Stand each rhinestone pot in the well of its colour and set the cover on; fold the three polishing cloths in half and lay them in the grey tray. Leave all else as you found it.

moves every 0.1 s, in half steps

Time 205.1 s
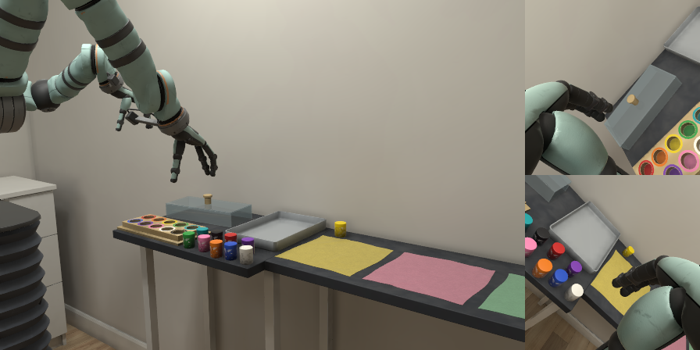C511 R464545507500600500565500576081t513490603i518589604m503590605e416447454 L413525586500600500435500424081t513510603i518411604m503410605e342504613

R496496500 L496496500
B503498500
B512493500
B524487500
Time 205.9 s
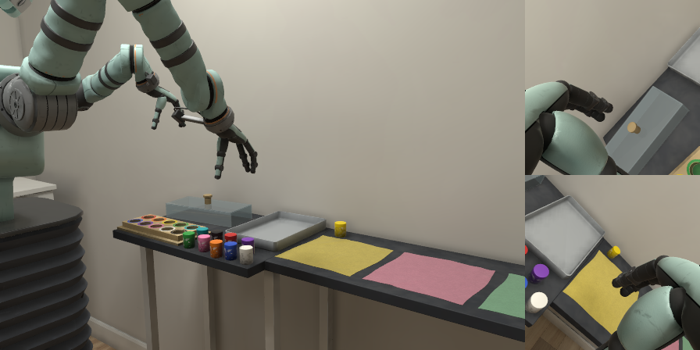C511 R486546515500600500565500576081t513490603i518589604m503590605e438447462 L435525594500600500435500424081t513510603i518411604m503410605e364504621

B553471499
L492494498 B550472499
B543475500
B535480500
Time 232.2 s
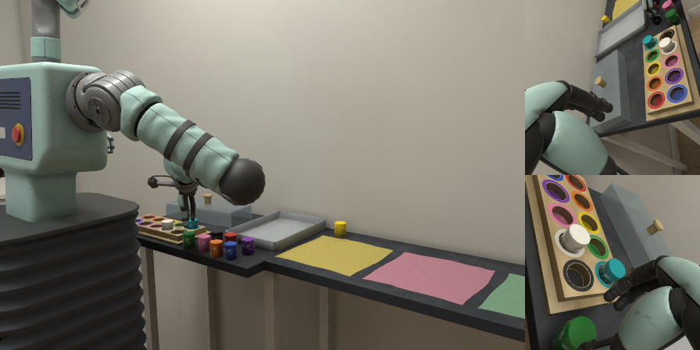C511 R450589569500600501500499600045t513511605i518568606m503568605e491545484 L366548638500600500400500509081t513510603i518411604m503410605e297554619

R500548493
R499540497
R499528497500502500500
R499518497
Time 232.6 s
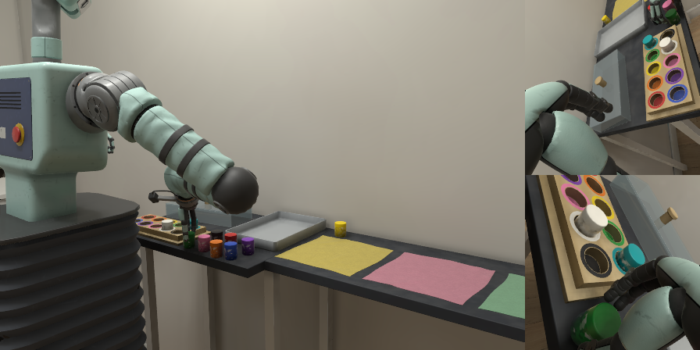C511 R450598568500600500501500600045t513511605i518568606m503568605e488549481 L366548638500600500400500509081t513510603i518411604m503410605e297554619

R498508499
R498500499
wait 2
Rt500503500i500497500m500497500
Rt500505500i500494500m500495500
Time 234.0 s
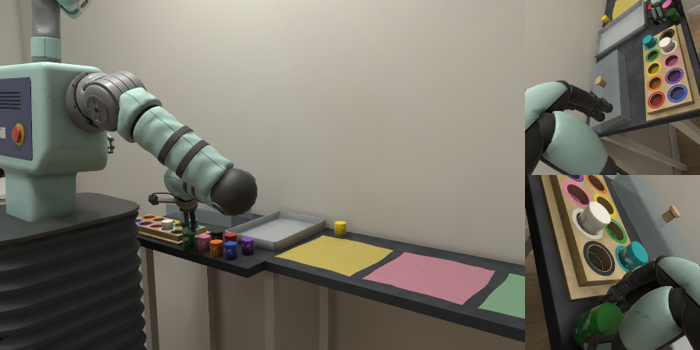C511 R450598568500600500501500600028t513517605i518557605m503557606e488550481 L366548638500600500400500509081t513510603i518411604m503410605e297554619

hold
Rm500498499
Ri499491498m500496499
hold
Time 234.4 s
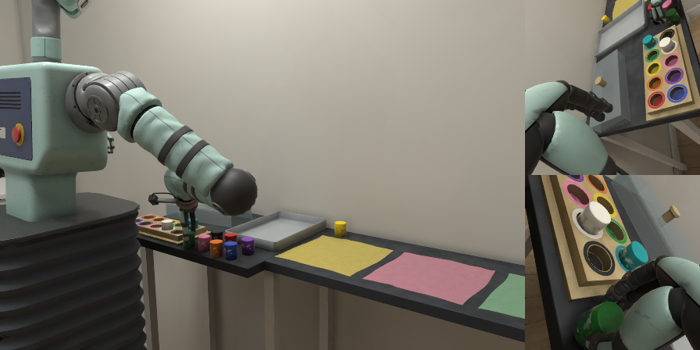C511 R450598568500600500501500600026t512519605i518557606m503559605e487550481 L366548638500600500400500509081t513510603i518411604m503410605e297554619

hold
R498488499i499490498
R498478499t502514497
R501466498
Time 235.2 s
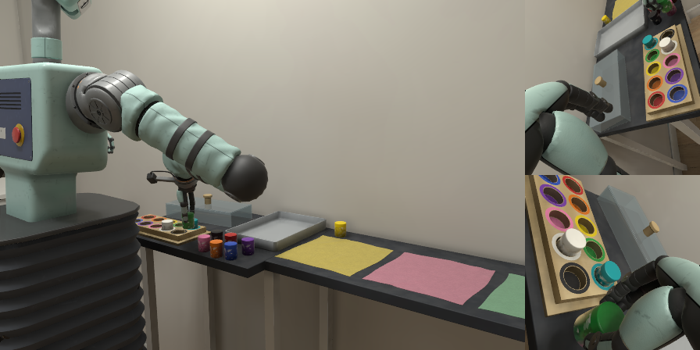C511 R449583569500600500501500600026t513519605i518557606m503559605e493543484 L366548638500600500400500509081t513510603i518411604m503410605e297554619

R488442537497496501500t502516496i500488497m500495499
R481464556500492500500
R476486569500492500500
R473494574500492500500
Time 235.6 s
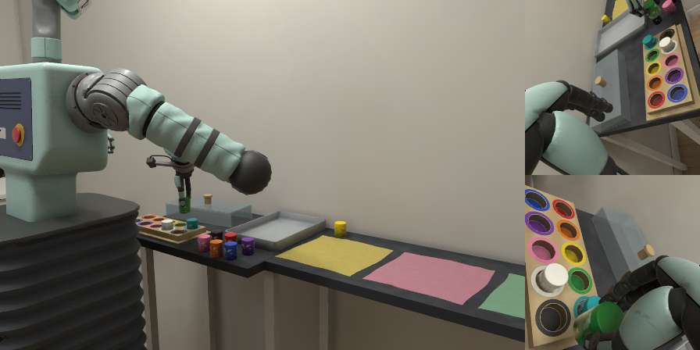C511 R445577582500600499496501600026t513519605i519557606m503558606e495544501 L366548638500600500400500509081t513510603i518411604m503410605e297554619

R473496574502492501500
R474498573502492501500
R476502569503492499500
R479520555503494499500
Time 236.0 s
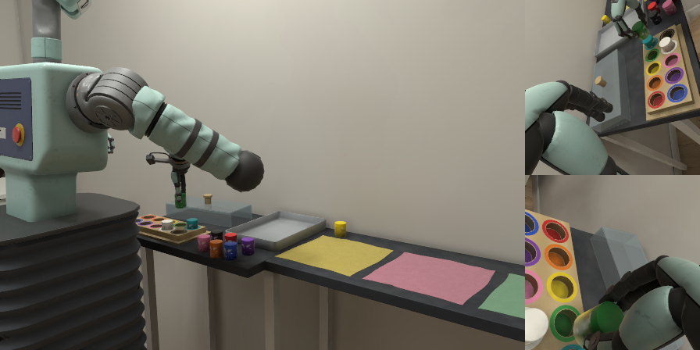C511 R440578597500600499490501600026t513519605i519557606m503558606e491546519 L366548638500600500400500509081t513510603i518411604m503410605e296554619

R485538538502496501500
R493544517
R499542502
R502532497
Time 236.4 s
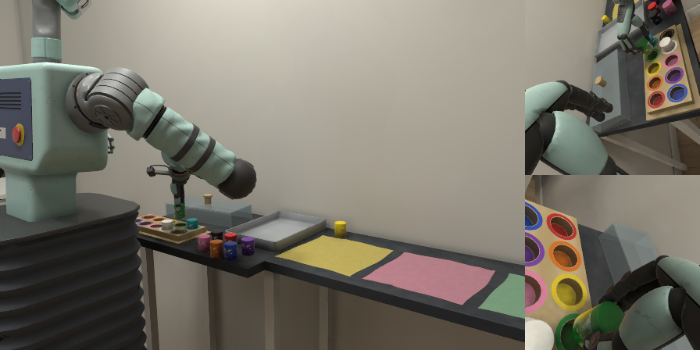C511 R438587602499600499488501599026t513519605i519557606m503558606e486551521 L366548638500600500400500509081t513510603i518411604m503410605e296554619

R499522497
R499512497
hold
hold
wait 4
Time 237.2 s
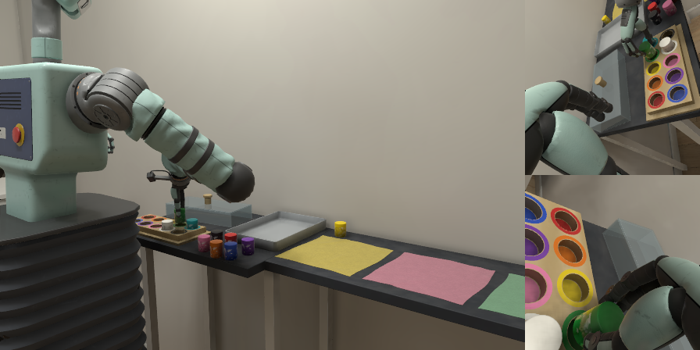C511 R438590602499600500488500599026t513519605i519557606m503558606e485552520 L366548638500600500400500509081t513510603i518411604m503410605e296554619

R502496497
hold
hold
hold
R499500497
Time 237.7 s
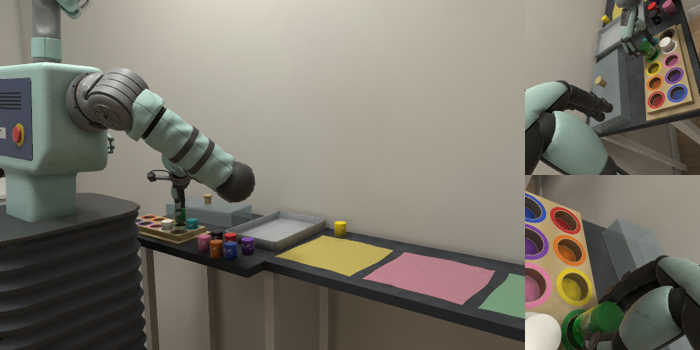C511 R438590602499600500488500599026t513519605i519557606m503558606e485552520 L366548638500600500400500509081t513510603i518411604m503410605e296554619

R498504499501498498500
R500508500
R501508498
R499508497
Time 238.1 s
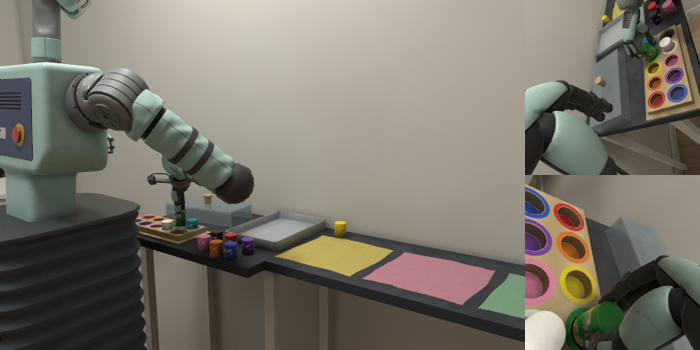C511 R438593602500600500488500599026t513519605i519557606m503558606e485553519 L366548638500600500400500509081t513510603i518411604m503410605e296554619

R499508497
R501508498
R501508498t503516496i498488496m501495498
R499508497
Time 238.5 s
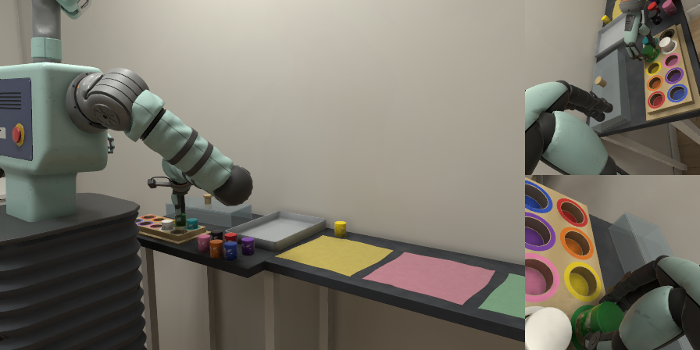C511 R438595603500600500488500599026t513519605i518557606m503558605e484554519 L366548638500600500400500509081t513510603i518411604m503410605e296554619

R500508496
R500506496
hold
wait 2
Rt500508498i500494498m500498499
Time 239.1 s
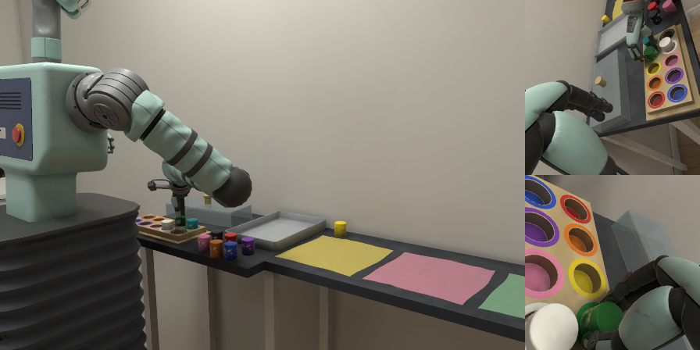C511 R438596602500600500488500599026t514519605i517557606m504558605e484555518 L366548638500600500400500509081t513510603i518411604m503410605e296554619

Rt500501500i500499500m500499500
Rt500499500i500501500m500501500
Rt500499500i500502500m500502500
Rt500498500i500502500m500503500
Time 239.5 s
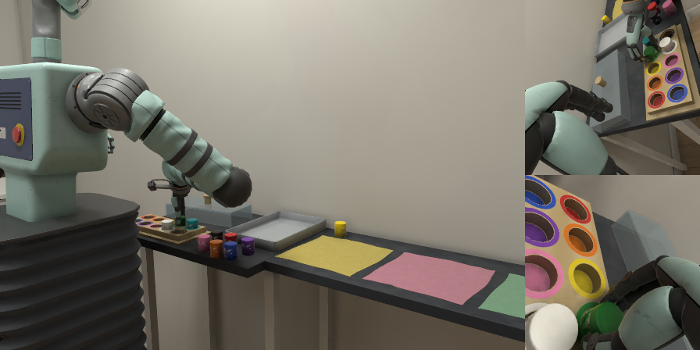C511 R438596602500600500488500599030t514517605i517559606m503559605e484555518 L366548638500600500400500509081t513510603i518411604m503410605e296554619

Rt500498500i500503500m500503500
Rt500493500i500509500m500508500
hold
Rt499496500
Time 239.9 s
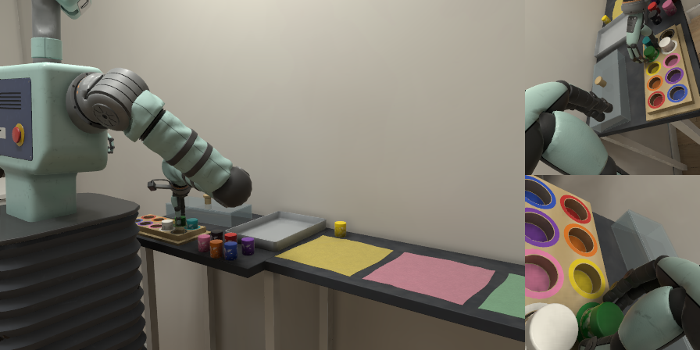C511 R438596602500600500488500599042t514512605i517566606m503566605e484555518 L366548638500600500400500509081t513510603i518411604m503410605e296554619

hold
hold
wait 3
R501488498
R501478498
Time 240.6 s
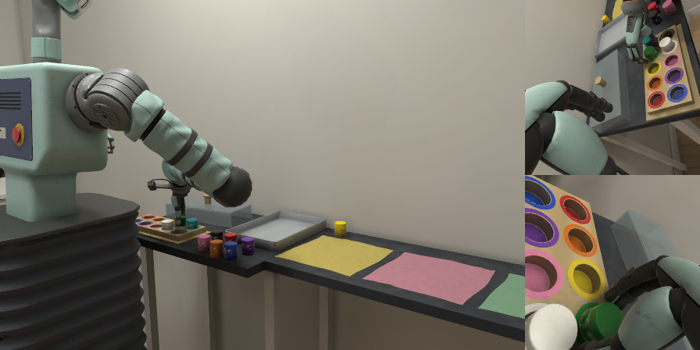C511 R438596602500600500488500599045t513510605i517568606m503568605e484555519 L366548638500600500400500509081t513510603i518411604m503410605e296554619

R499470497
R499462497
R504452493
R511446485
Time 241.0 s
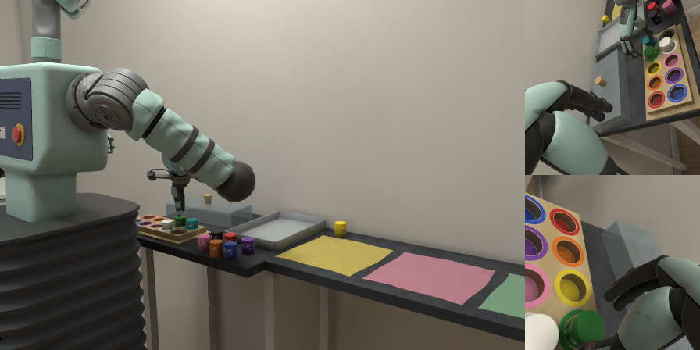C511 R438588602500600500488500599045t513510605i517568606m503568605e486551520 L366548638500600500400500509081t513510603i518411604m503410605e296554619

R528460468500496500500
R543478454500494500500
R550490446500494500500
R554496444500494500500
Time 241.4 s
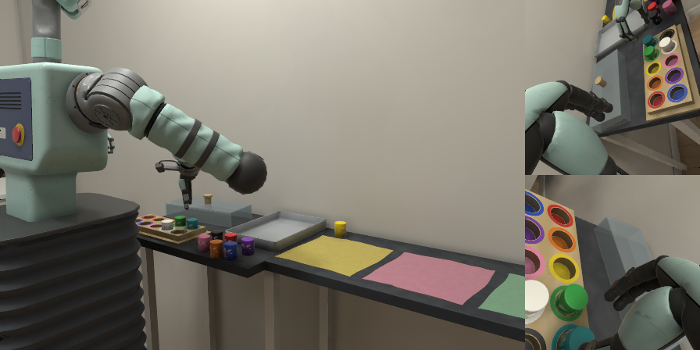C511 R445582595500600501485499599045t513510605i517568606m503568605e493545510 L366548638500600500400500509081t513510603i518411604m503410605e296554619

R553498445500494500500
R551498444497494501500
R551498444497492501500
R552500447500492500500
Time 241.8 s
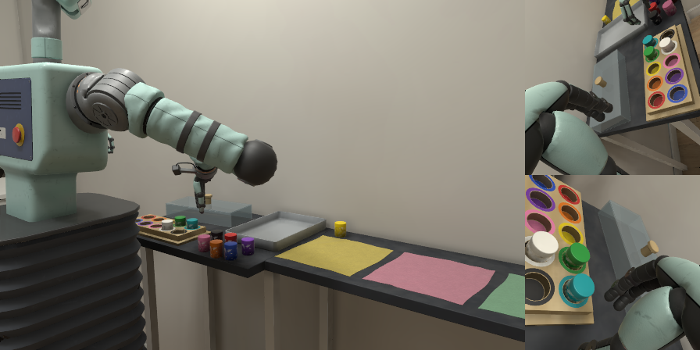C511 R459582581500600500479500598045t513510605i517568606m503568605e498536493 L366548638500600500400500509081t513510603i518411604m503410605e297554619

R549510448500494500500
R544522452500496500500
R527538470500496500500
R513550486
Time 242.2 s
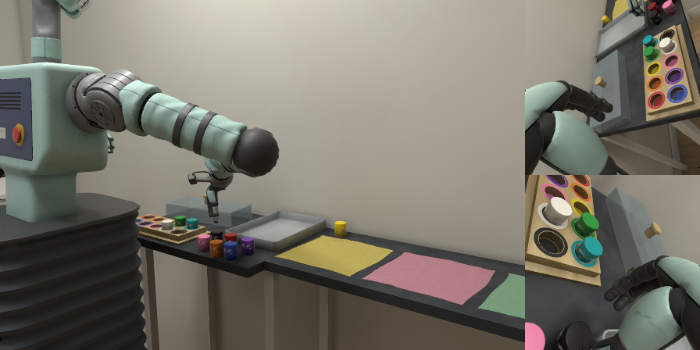C511 R468587572500600501475499597045t513510605i517568606m503568605e498531481 L366548638500600500400500509081t513510603i518411604m503410605e297554619

R503548495
R499538497
R498528499
R498520499
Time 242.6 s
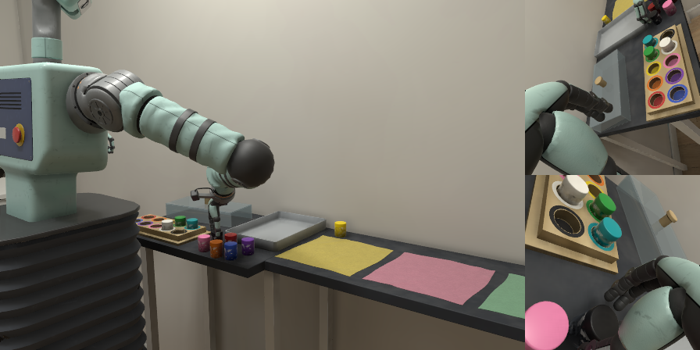C511 R468597571500600500475500597045t513510605i517568606m503568605e496536481 L366548638500600500400500509081t513510603i518411604m503410605e297554619

hold
R498500499
hold
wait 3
Rt500505500i500495500m500495500
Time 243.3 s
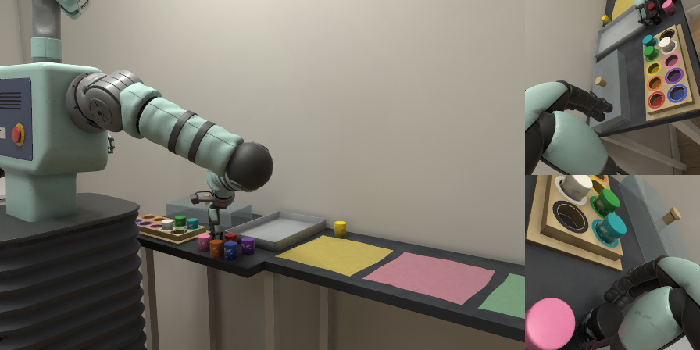C511 R468598571500600500475500597045t513510605i517568606m503568605e495537481 L366548638500600500400500509081t513510603i518411604m503410605e297554619

hold
Ri500495500m500495500
Rt500506499i500494499m500495500
Ri500494499m500495500
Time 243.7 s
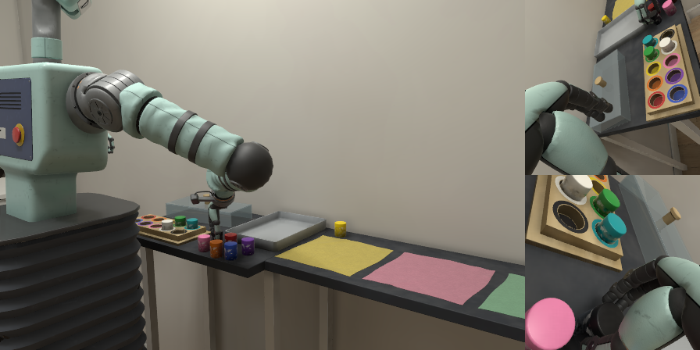C511 R468598571500600500475500597034t513515605i517562606m503562605e495537481 L366548638500600500400500509081t513510603i518411604m503410605e297554619

Rt500505500i500494500m500495500
Rt500499500m500495500
Rt500503500i500499500m500499500
Rt500509498i500497499m500499499
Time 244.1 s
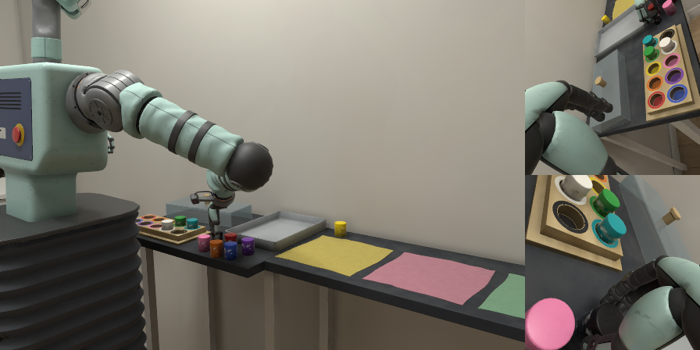C511 R468598572500600500475500597029t513516605i517558606m503558606e495537481 L366548638500600500400500509081t513510603i518411604m503410605e297554619

Rt501515496i500495498m500498498
Ri500494498m500497498
Rt501514497i500491498m500494499
Rt500512498m500493499
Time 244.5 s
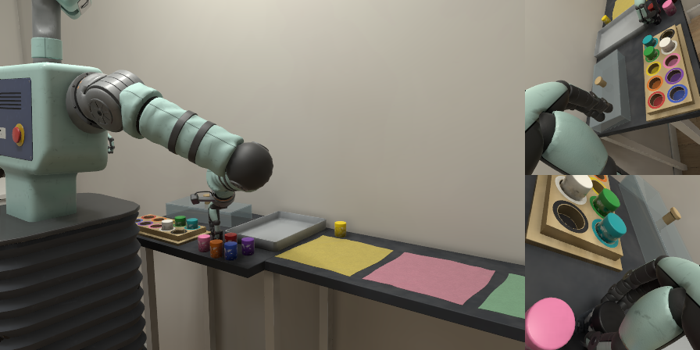C511 R468598571500600500475500597026t513520604i518559605m503560605e495537481 L366548638500600500400500509081t513510603i518411604m503410605e297554619

Rt500508499i500493499m501494499
Ri499494499
Rt501510498i499495499m501496499
R499496497m500496499
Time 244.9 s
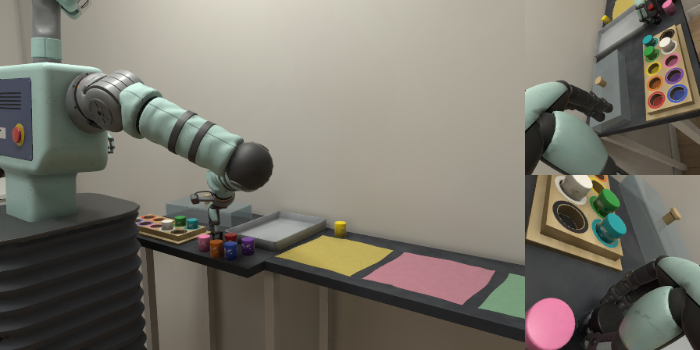C511 R468598571500600500475500597027t513519605i518557605m504559605e495537481 L366548638500600500400500509081t513510603i518411604m503410605e297554619

R499488497
R498478499
R498468499
R501458498
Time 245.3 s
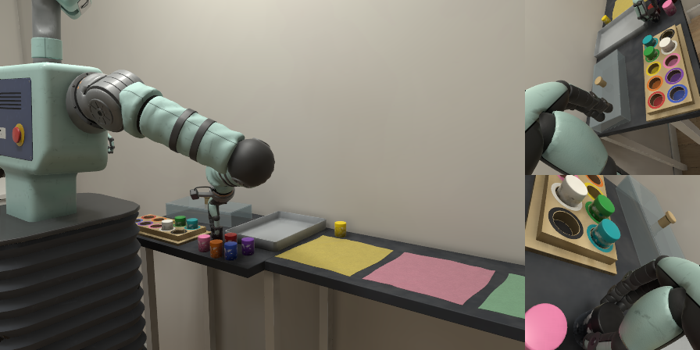C511 R468594571500600500475500597027t513519605i517558605m503559606e496535481 L366548638500600500400500509081t513510603i518411604m503410605e297554619

R501448498
R497440501
R486436504500502500500
R473440510500504500500
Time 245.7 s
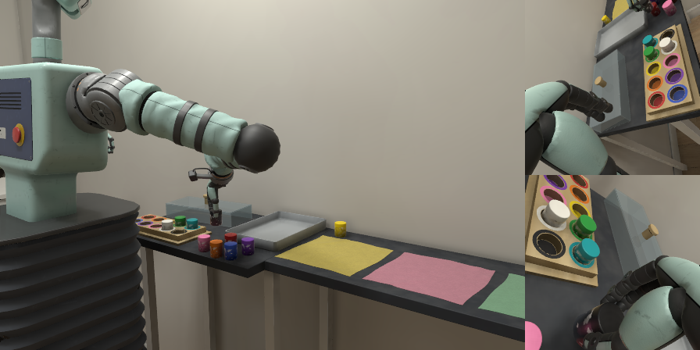C511 R467582572500600500475500597027t513519605i517558605m503559606e499528481 L366548638500600500400500509081t513510603i518411604m503410605e296554619

R454460519499506502500
R440482527499508502500t501512497i500494498m500495498
R432492530500508500500t501514497i500493498
R432496530500508500500i500492498
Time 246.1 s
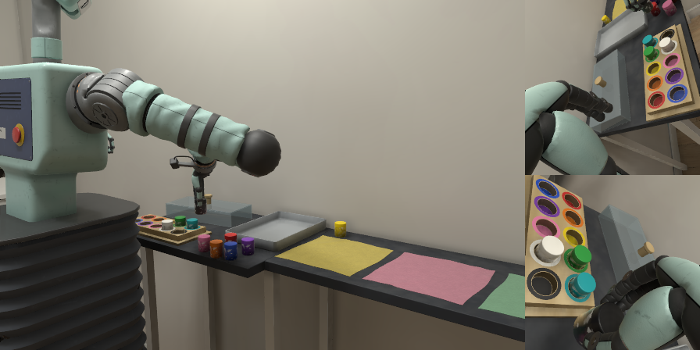C511 R457577577500600500480500598026t513519604i518558605m503558605e499534492 L366548638500600500400500509081t513510603i518411604m503410605e297554619

R432500530500510500500
R435504527500510500500
R449520519500506500500
R466538510500504500500
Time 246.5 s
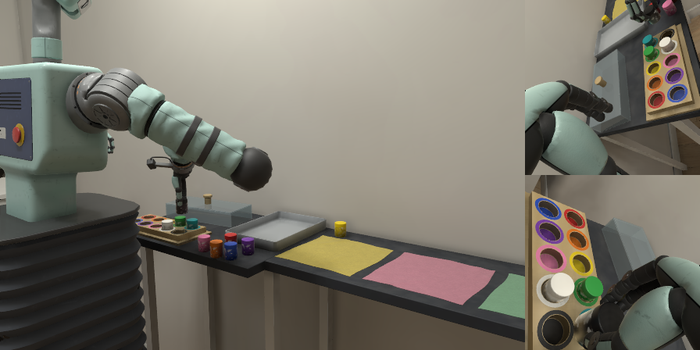C511 R442580584500600499487501599026t513519604i518557605m503559605e494544506 L366548638500600500400500509081t513510603i518411604m503410605e296554619

R484544504
R496538500
R499530497
R499520497t500512498i499494499
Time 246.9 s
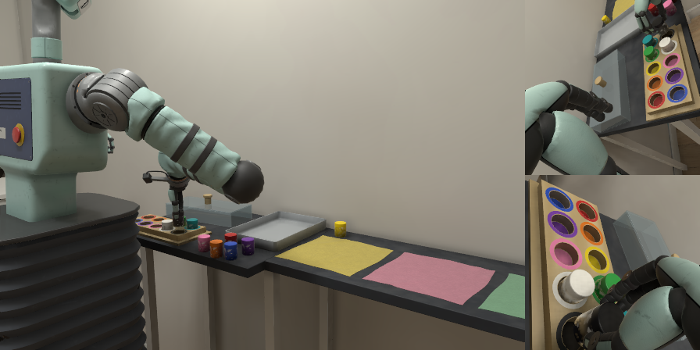C511 R440589584500600499488501599026t513519605i518557605m503559605e490550505 L366548638500600500400500509081t513510603i518411604m503410605e296554619

R501508498t500510498i499495499m501496499
hold
R499498497
Rm500496499
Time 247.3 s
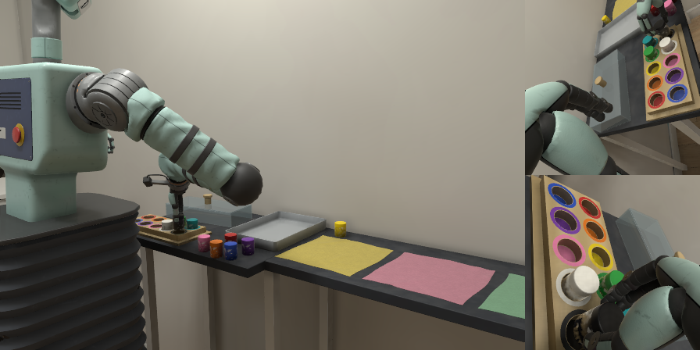C511 R440590584500600499488501599027t513519605i517558605m504559605e490550504 L366548638500600500400500509081t513510603i518411604m503410605e296554619

hold
hold
R501500498
R501504498503500499500
R499508497
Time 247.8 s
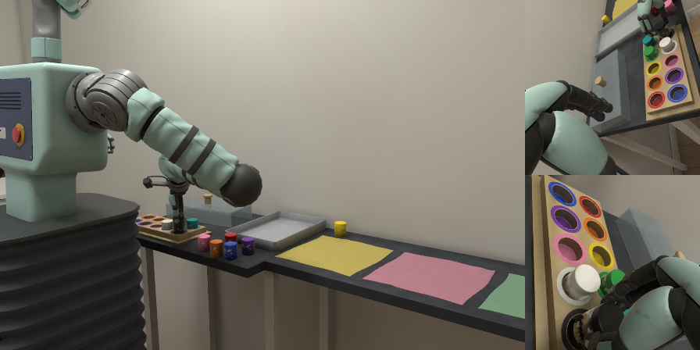C511 R440591584500600500488500599027t513519605i517558605m503559605e490551504 L366548638500600500400500509081t513510603i518411604m503410605e296554619

R499508497
R499508497
R498508499
R498508499
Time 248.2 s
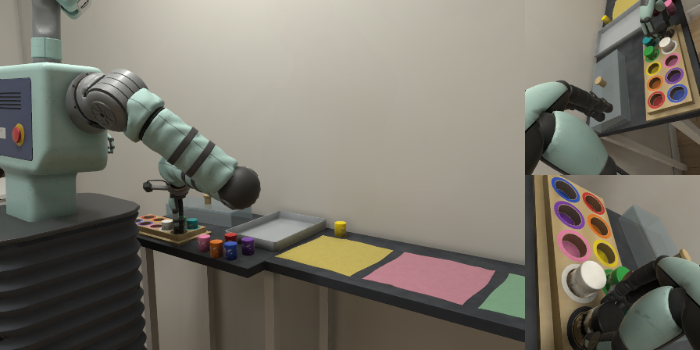C511 R440594585500600500488500599027t513519605i517558605m503559605e489552503 L366548638500600500400500509081t513510603i518411604m503410605e296554619

R501508498
R501508498
R499508497
R499506497
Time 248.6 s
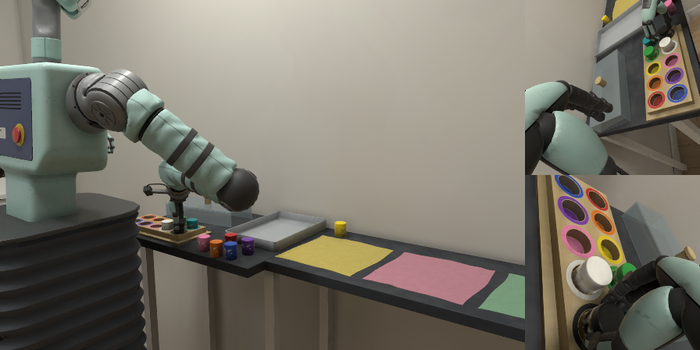C511 R440596584500600500488500599027t513519605i517558605m503559605e488553502 L366548638500600500400500509081t513510603i518411604m503410605e296554619

hold
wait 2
Rt500505499i500497499m500498499
Rt499500500i500499500m500499500
Rt500499500i500501500m500501500
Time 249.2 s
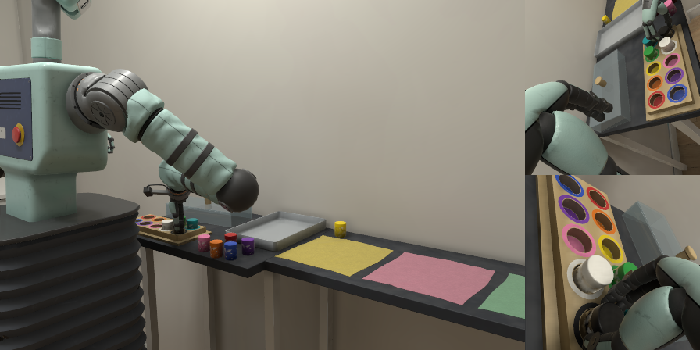C511 R440596585500600500488500599027t513519605i517558605m503559605e488553502 L366548638500600500400500509081t513510603i518411604m503410605e297554619

Rt500499500i500502500m500502500
Rt500498500i500503500m500503500
Rt500497500i500503500m500503500
Rt500493500i500508500m500508500
